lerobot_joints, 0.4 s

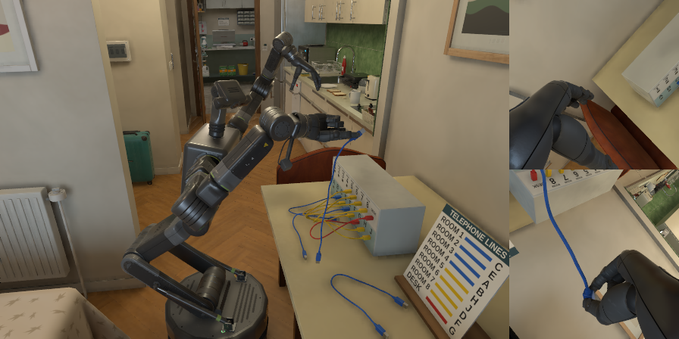R joints 139 77 -84 93 116 -56 -115, 538 -390 1269, 100 -5 1, 5 93 -36, 0, tips 16 36 124, 16 56 125, 7 45 62, -10 43 56, -22 42 51. L joints 155 52 -83 87 101 -112 38, 401 296 1266, 0 0 -100, -100 0 0, 96, tips 15 12 123, 21 -106 124, 4 -106 125, -13 -107 122, -28 -104 102. Torso joints 177. Base. Camera 410 -1291 1557, -14 90 -40, 99 15 -2
{"right_j1.pos": 139.3, "right_j2.pos": 76.6, "right_j3.pos": -83.6, "right_j4.pos": 93.2, "right_j5.pos": 115.8, "right_j6.pos": -56.3, "right_j7.pos": -115.5, "right_grip.pos": 0, "right_thumb_x.pos": 15.7, "right_thumb_y.pos": 36.0, "right_thumb_z.pos": 124.1, "right_index_x.pos": 16.4, "right_index_y.pos": 56.4, "right_index_z.pos": 125.2, "right_middle_x.pos": 6.5, "right_middle_y.pos": 45.2, "right_middle_z.pos": 62.4, "right_ring_x.pos": -10.1, "right_ring_y.pos": 43.2, "right_ring_z.pos": 55.8, "right_little_x.pos": -22.1, "right_little_y.pos": 41.6, "right_little_z.pos": 50.8, "left_j1.pos": 155.5, "left_j2.pos": 52.0, "left_j3.pos": -82.8, "left_j4.pos": 86.9, "left_j5.pos": 101.0, "left_j6.pos": -112.2, "left_j7.pos": 37.8, "left_grip.pos": 100, "left_thumb_x.pos": 15.0, "left_thumb_y.pos": 12.0, "left_thumb_z.pos": 123.1, "left_index_x.pos": 21.1, "left_index_y.pos": -105.7, "left_index_z.pos": 124.2, "left_middle_x.pos": 4.0, "left_middle_y.pos": -106.2, "left_middle_z.pos": 125.3, "left_ring_x.pos": -12.5, "left_ring_y.pos": -106.9, "left_ring_z.pos": 121.5, "left_little_x.pos": -28.1, "left_little_y.pos": -104.4, "left_little_z.pos": 102.2, "t1.pos": 176.7, "forward.pos": 0.0, "left.pos": 0.0, "turn_left.pos": 0.0}

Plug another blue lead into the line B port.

{"right_j1.pos": 139.6, "right_j2.pos": 76.5, "right_j3.pos": -83.6, "right_j4.pos": 93.8, "right_j5.pos": 115.4, "right_j6.pos": -56.4, "right_j7.pos": -114.8, "right_grip.pos": 1, "right_thumb_x.pos": 20.5, "right_thumb_y.pos": 64.2, "right_thumb_z.pos": 111.2, "right_index_x.pos": 21.4, "right_index_y.pos": 29.4, "right_index_z.pos": 111.2, "right_middle_x.pos": 6.5, "right_middle_y.pos": 45.3, "right_middle_z.pos": 62.4, "right_ring_x.pos": -10.4, "right_ring_y.pos": 42.5, "right_ring_z.pos": 55.9, "right_little_x.pos": -21.3, "right_little_y.pos": 40.8, "right_little_z.pos": 51.5, "left_j1.pos": 155.6, "left_j2.pos": 52.6, "left_j3.pos": -82.7, "left_j4.pos": 87.1, "left_j5.pos": 101.1, "left_j6.pos": -112.4, "left_j7.pos": 37.6, "left_grip.pos": 100, "left_thumb_x.pos": 15.0, "left_thumb_y.pos": 12.0, "left_thumb_z.pos": 123.1, "left_index_x.pos": 21.1, "left_index_y.pos": -105.7, "left_index_z.pos": 124.2, "left_middle_x.pos": 4.0, "left_middle_y.pos": -106.2, "left_middle_z.pos": 125.3, "left_ring_x.pos": -12.5, "left_ring_y.pos": -106.9, "left_ring_z.pos": 121.5, "left_little_x.pos": -28.1, "left_little_y.pos": -104.4, "left_little_z.pos": 102.2, "t1.pos": 176.8, "forward.pos": -39.7, "left.pos": 59.1, "turn_left.pos": 0.0}
